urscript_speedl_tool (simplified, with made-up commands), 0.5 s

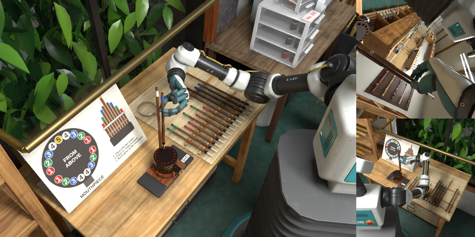R -46 827 740, -63 -6 -78, 78 1 -63, 4, tips 15 37 124, 24 56 125, 7 56 126, -10 43 56, -22 41 51. Base. Camera 1136, 0 76 65, 100 0 0

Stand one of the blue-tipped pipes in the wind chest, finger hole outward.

speedl(in_tool([0.016, 0.001, 0.001, 0.02, 0.00, 0.00]), a=5)
rq_move(255)
set_thumb([0.000, 0.000, 0.000])
set_index([0.000, 0.000, 0.000])
set_middle([0.000, 0.000, 0.000])
set_ring([0.000, 0.000, 0.000])
set_little([0.000, 0.000, 0.000])
set_base([0.000, 0.000, 0.000])
